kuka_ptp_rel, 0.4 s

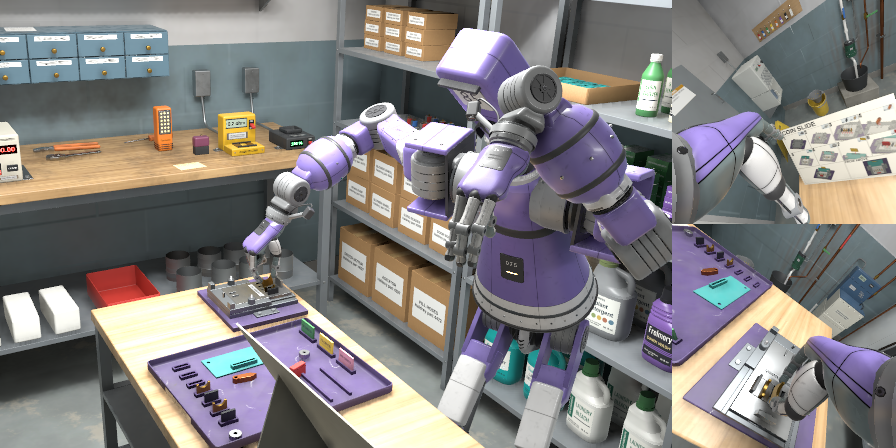R joints 105 132 -107 116 79 -35 12, 194 -558 72, -13 6 -99, 90 -41 -14, 12, tips 17 27 124, 17 64 126, 7 45 63, -10 44 55. L joints 125 25 -47 85 58 -114 43, 569 123 454, 0 0 -100, -100 0 0, 96, tips 15 12 123, 21 -106 124, 4 -106 125, -13 -107 122. Torso joints 417. Base. Camera 1483 503 834, -78 -52 -35, -57 82 4

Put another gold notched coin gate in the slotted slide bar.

R: PTP_REL {A1 0.14, A2 -0.55, A3 -1.01, A4 -0.15, A5 -1.16, A6 0.76, A7 1.00}
R: GRIP(0.0)
